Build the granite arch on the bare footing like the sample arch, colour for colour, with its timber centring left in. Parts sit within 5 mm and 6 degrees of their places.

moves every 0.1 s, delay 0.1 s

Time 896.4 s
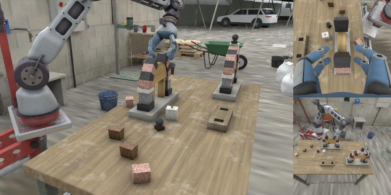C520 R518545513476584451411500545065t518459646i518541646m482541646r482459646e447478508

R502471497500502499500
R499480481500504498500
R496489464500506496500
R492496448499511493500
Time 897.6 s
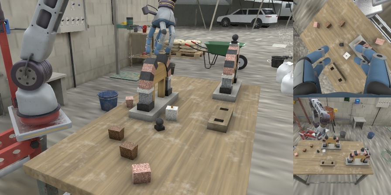C520 R512533464482592465463526589065t518459646i518541646m482541646r482459646e429463483

R491508440502533486500
R490512441502534486500
R491516442502534487500
R491521444502534489500
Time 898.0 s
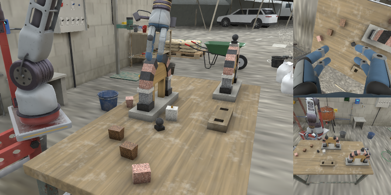C520 R508536440487596475513526596065t518459646i518541646m482541646r482459646e424461474

R492525445503534490500
R491530447504535490500
R491533449504535491500
R492537452504535492500
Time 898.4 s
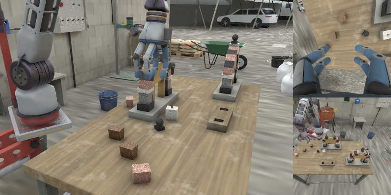C520 R504546418492599485560517579065t518459646i518541646m482541646r482459646e425462464

R493539453505534493500
R492542453505532494500
R493545454504528496500
R493547457503522497500
